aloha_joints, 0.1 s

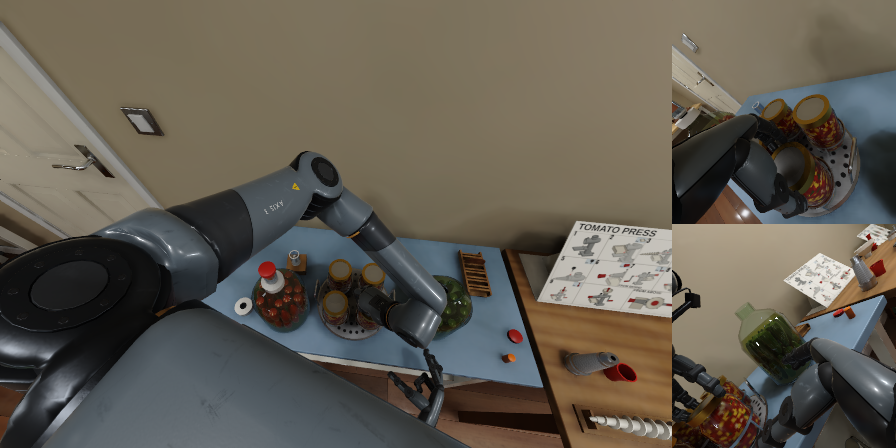R joints 20 36 -121 71 -70 -90 -125, 282 -114 83, 62 75 -22, 77 -64 0, 96, tips 17 -12 122, 29 102 125, 6 106 124, -13 41 66. L joints 75 13 -111 86 -118 89 -12, 366 30 134, 4 -1 -100, -39 -92 -1, 75, tips 18 -1 123, 28 -93 124, 6 -92 125, -14 -43 56. Torso joints 846. Base. Head 25 53. Camera 118 31 833, 55 25 -80, 42 -91 0
[1.308, 0.222, -1.933, 1.495, -2.060, 1.552, -0.206, 0.78, 0.018, -0.001, 0.123, 0.028, -0.093, 0.124, 0.006, -0.092, 0.125, -0.014, -0.043, 0.056, 0.353, 0.632, -2.114, 1.233, -1.219, -1.578, -2.189, 1.00, 0.017, -0.012, 0.122, 0.029, 0.102, 0.125, 0.006, 0.106, 0.124, -0.013, 0.041, 0.066, 0.846, 0.000, 0.000, 0.000, 0.435, 0.926]

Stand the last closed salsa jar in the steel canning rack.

[1.355, 0.259, -1.909, 1.575, -2.029, 1.586, -0.191, 0.93, 0.017, 0.006, 0.123, 0.029, -0.101, 0.124, 0.006, -0.099, 0.125, -0.014, -0.040, 0.063, 0.354, 0.632, -2.114, 1.233, -1.219, -1.578, -2.189, 1.00, 0.017, -0.012, 0.121, 0.029, 0.105, 0.124, 0.006, 0.105, 0.124, -0.013, 0.041, 0.066, 0.847, 0.000, 0.000, 0.000, 0.435, 0.926]
